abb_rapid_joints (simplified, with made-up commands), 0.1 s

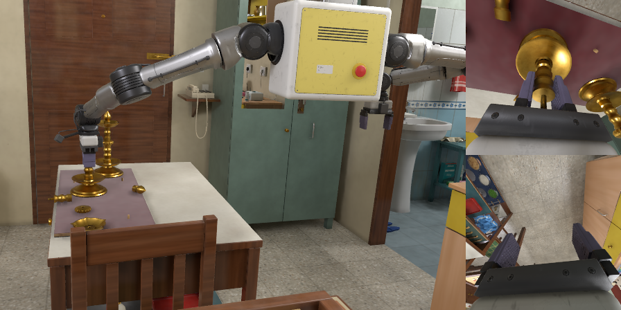R joints 3 90 -31 144 67 -74 57, 261 -366 289, 0 0 -100, 0 -100 0, 94. L joints 4 68 -19 62 77 -67 -103, 346 710 123, 0 -1 -100, 99 15 0, 31. Torso joints 519. Base. Camera -1295 629 560, 94 -26 -23, -25 -97 6
T_ROB_R: MoveAbsJ [3.2,90.2,-31.0,143.8,67.1,-73.9,56.9], v10, fine, tool0;
T_ROB_R: g_MoveTo 94.0;
T_ROB_L: MoveAbsJ [3.6,68.1,-19.1,61.9,77.0,-67.2,-102.6], v10, fine, tool0;
T_ROB_L: g_MoveTo 30.7;
Set_torso [518.8];
Set_base [0.0,0.0,0.0];

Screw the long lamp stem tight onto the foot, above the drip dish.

T_ROB_R: MoveAbsJ [3.3,89.9,-30.9,143.8,67.1,-74.2,57.0], v20, fine, tool0;
T_ROB_L: MoveAbsJ [4.4,68.6,-20.9,61.6,77.3,-66.4,-132.0], v80, fine, tool0;
T_ROB_L: g_MoveTo 24.7;
